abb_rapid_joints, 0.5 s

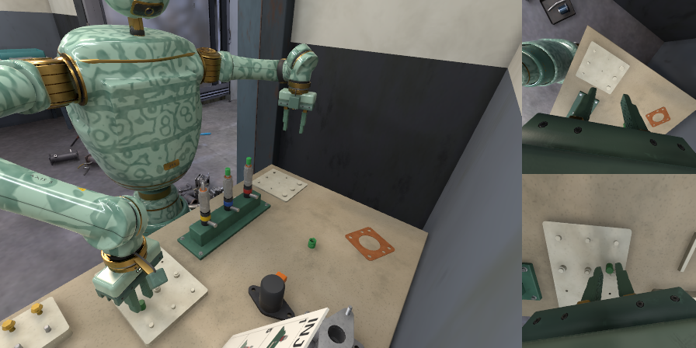R joints 106 50 -126 99 -108 71 -171, 484 -305 47, 0 0 -100, 31 -95 0, 23. L joints 87 63 -65 117 141 -133 -151, 428 306 232, 0 0 -100, 95 31 0, 45. Torso joints 306. Base. Camera 843 -406 543, -52 68 -52, 77 63 6
T_ROB_R: MoveAbsJ [106.5,50.2,-125.8,98.6,-108.4,70.6,-171.1], vmax, fine, tool0;
T_ROB_R: g_MoveTo 23.3;
T_ROB_L: MoveAbsJ [86.6,63.5,-64.9,116.7,140.6,-132.7,-150.8], vmax, fine, tool0;
T_ROB_L: g_MoveTo 44.8;
Set_torso [305.8];
Set_base [0.0,0.0,0.0];

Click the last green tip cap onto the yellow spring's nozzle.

T_ROB_R: MoveAbsJ [104.3,49.4,-125.7,97.1,-108.6,68.9,-170.7], vmax, fine, tool0;
Set_base [0.0,0.1,0.0];
